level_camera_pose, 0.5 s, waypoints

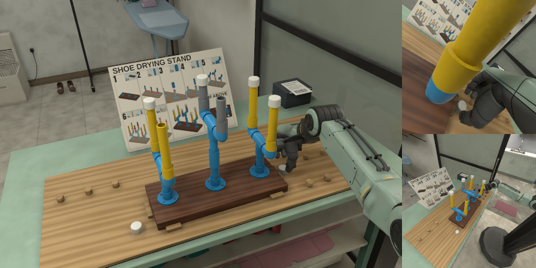R 215 634 795, -2 100 8, -17 -8 98, 43, tips 19 25 148, 31 88 150, 8 87 150, -13 49 80. Base. Camera 695, -3 55 83, 100 6 0
R554658449498600508483492598043t500500500i500500500m500500500r500500500 B500500500

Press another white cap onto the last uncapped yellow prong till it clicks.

R554664449498600509482491598024t500511500i500490500m500492500 B500500501
